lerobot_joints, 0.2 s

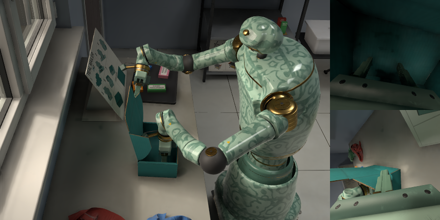R joints 67 25 -30 93 104 -101 77, 628 -94 880, 24 67 -70, 2 -72 -69, 0. L joints 93 32 -91 100 107 -101 93, 521 123 735, 1 0 -100, -14 -99 0, 69. Torso joints 173. Base. Camera 688 1274 1941, -11 -77 -63, -99 11 4
{"right_j1.pos": 66.7, "right_j2.pos": 25.2, "right_j3.pos": -30.4, "right_j4.pos": 92.6, "right_j5.pos": 104.2, "right_j6.pos": -101.1, "right_j7.pos": 76.6, "right_grip.pos": 0, "left_j1.pos": 92.7, "left_j2.pos": 31.6, "left_j3.pos": -91.3, "left_j4.pos": 100.5, "left_j5.pos": 107.3, "left_j6.pos": -100.6, "left_j7.pos": 92.7, "left_grip.pos": 62, "t1.pos": 173.2, "forward.pos": 0.0, "left.pos": 0.0, "turn_left.pos": 0.0}

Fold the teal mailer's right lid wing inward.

{"right_j1.pos": 64.7, "right_j2.pos": 26.8, "right_j3.pos": -31.0, "right_j4.pos": 98.8, "right_j5.pos": 103.6, "right_j6.pos": -100.5, "right_j7.pos": 80.3, "right_grip.pos": 0, "left_j1.pos": 91.2, "left_j2.pos": 31.5, "left_j3.pos": -91.3, "left_j4.pos": 99.6, "left_j5.pos": 105.5, "left_j6.pos": -99.3, "left_j7.pos": 91.5, "left_grip.pos": 62, "t1.pos": 172.1, "forward.pos": 0.0, "left.pos": 0.0, "turn_left.pos": 0.0}
